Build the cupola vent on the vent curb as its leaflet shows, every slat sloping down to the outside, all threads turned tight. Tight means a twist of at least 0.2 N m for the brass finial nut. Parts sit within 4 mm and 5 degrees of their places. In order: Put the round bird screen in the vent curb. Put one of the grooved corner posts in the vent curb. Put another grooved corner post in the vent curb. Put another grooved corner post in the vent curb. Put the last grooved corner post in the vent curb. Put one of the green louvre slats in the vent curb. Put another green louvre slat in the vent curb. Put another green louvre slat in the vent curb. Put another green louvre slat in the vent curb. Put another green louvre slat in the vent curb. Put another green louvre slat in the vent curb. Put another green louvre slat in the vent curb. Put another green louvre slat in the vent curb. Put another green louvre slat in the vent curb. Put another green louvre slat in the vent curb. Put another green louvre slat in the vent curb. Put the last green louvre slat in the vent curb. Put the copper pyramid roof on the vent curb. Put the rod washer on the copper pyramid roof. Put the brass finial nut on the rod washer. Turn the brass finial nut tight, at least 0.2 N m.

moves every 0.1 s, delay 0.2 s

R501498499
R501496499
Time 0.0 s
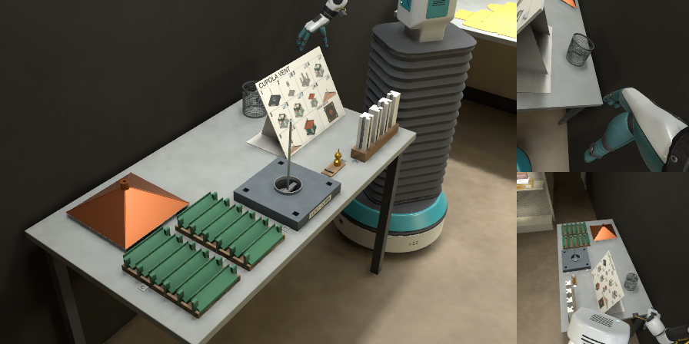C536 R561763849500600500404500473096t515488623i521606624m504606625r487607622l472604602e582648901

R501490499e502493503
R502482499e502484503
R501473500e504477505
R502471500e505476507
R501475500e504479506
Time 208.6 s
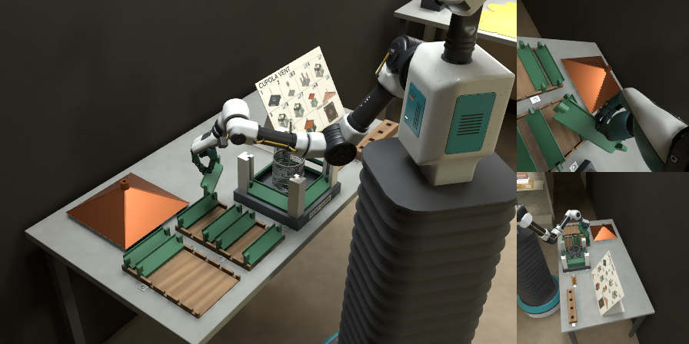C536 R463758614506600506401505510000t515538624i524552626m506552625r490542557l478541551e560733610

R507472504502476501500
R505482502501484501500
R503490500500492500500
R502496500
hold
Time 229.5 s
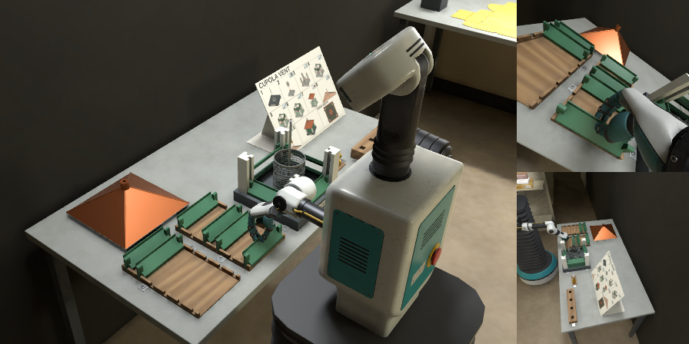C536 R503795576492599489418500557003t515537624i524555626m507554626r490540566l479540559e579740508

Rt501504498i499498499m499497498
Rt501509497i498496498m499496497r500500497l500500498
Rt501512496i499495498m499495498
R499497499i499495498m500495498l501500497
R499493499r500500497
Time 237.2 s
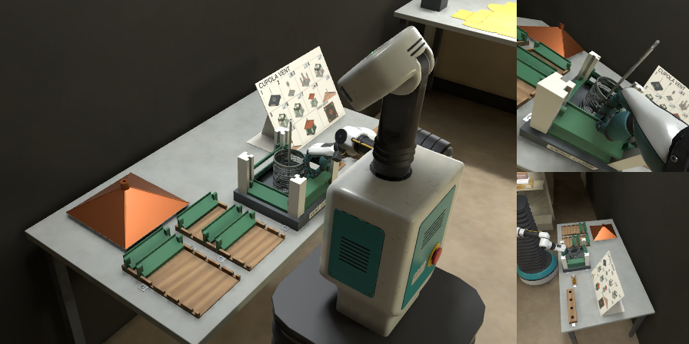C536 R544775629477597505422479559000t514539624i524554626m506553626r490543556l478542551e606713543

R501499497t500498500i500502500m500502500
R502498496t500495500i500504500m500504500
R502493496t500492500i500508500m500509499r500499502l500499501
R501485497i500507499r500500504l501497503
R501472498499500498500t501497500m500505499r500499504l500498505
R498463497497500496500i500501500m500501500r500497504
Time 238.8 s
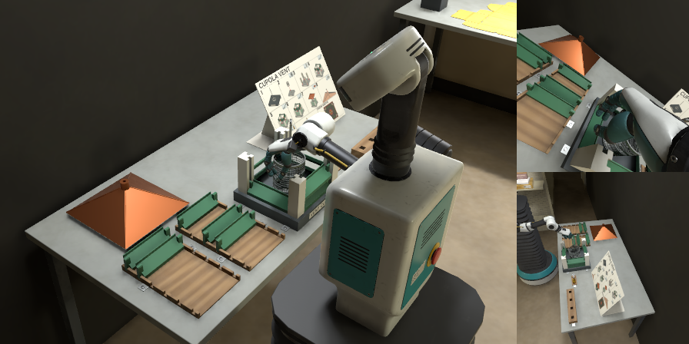C536 R511762604492600496420496560014t515533625i524562626m506562625r490540566l479540559e586728533

R451524461498506500500
R451524460498506500500
R454523461498506500500
R457520463498505501500
R467515471498504501500
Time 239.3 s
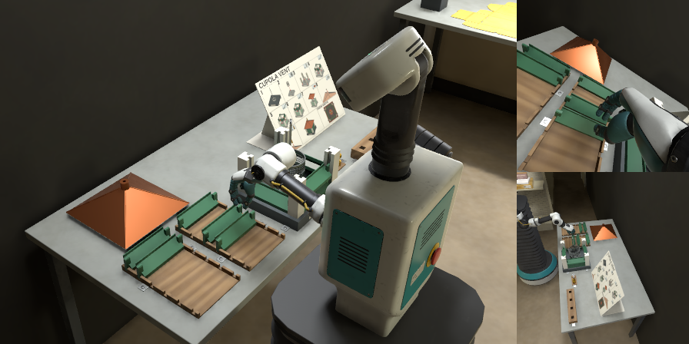C536 R487774586491599492426499567014t515533625i524562626m506562625r490540566l479539559e564736517

R479509481
R490503491500501500500
R497500496
hold
hold
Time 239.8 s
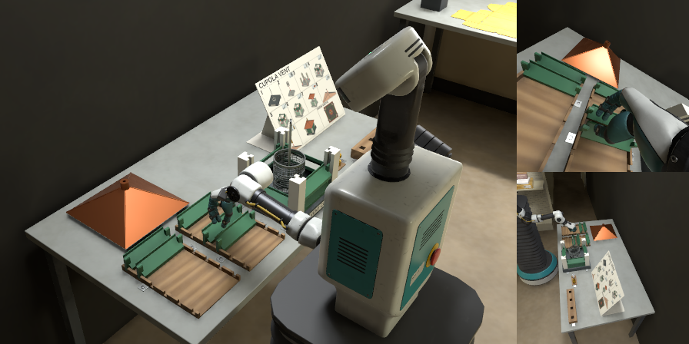C536 R475780576490599490429500571014t515533625i524562626m506562625r490540566l479539559e551736505

hold
B501500501
B506503507
B516507518
B527511530
B534515539
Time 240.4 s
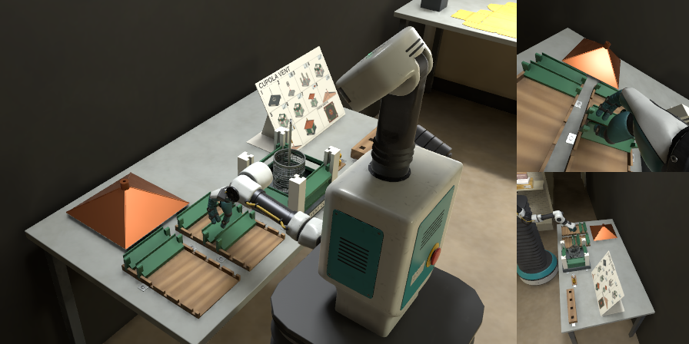C536 R473780575490599490429500570014t515533625i524562626m506562625r490540566l479539559e550736506

B537517543
B535516540
B529513533
B519508522
hold
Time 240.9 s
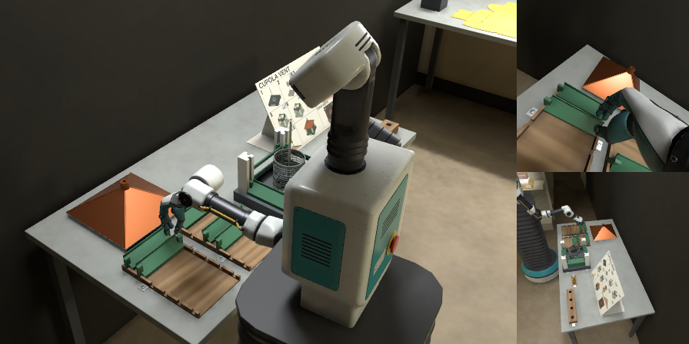C536 R437780568492599489420500560014t515533625i524562626m506562625r490540566l479539559e524736508

hold
hold
hold
hold
hold
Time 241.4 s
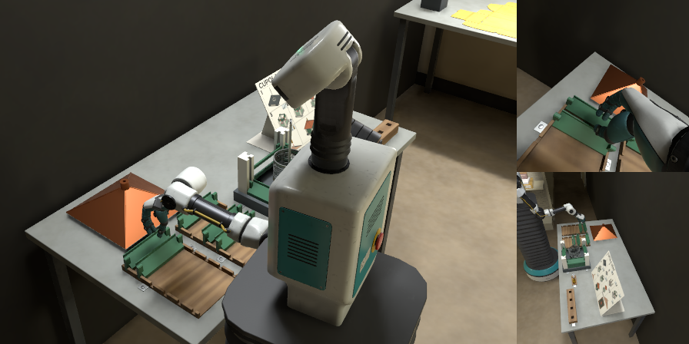C536 R430779564492599489418499557014t515533625i524562626m506562625r490540566l479539559e518736508

hold
hold
hold
R501501497
R499505496
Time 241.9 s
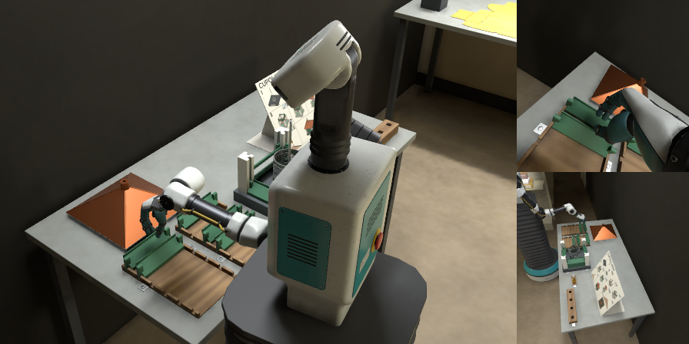C536 R428780564492599489418500557014t515533625i524562626m506562625r490540566l479539559e517736509

R499511495
R499514496
R500513497
R500508499
R500504499
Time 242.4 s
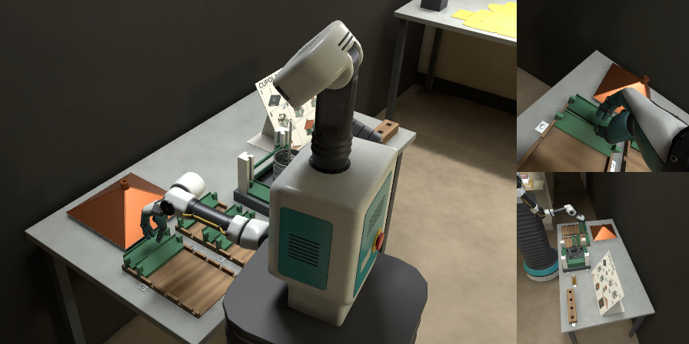C536 R429784563492599489418500557014t515533625i524562626m506562625r490540566l479539559e517736508

R500501499
hold
hold
R501503499500499500500
R501508499
R501512500
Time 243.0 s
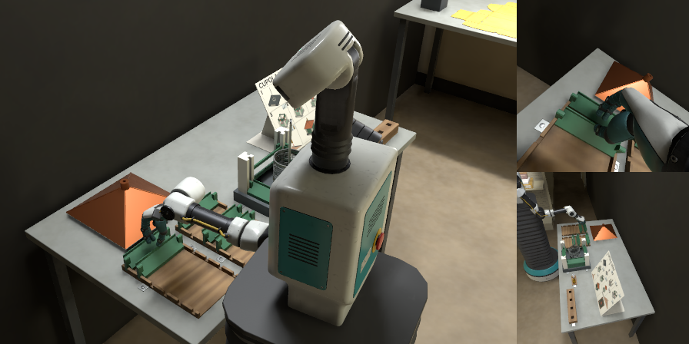C536 R428787563492599489418500557014t515533625i524562626m506562625r490540566l479539559e517736508

R500513499
R501511499
R500507499
R501503499
hold
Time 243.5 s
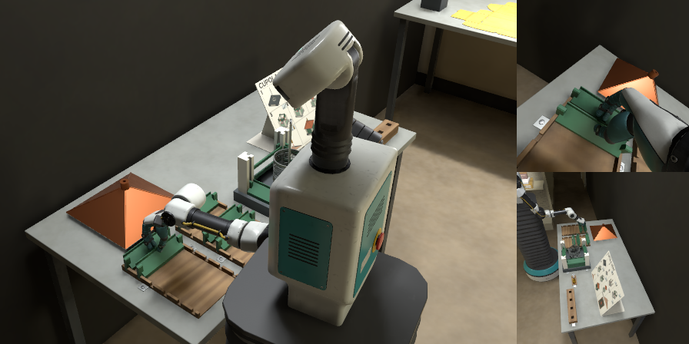C536 R428793563492599489417500556014t515533625i524562626m506562625r490540566l479539559e516736508

hold
hold
Rt500506500i500494500m500495500
hold
Rt500506500i499494500m500495500
Rt500506500i499493500m500495500
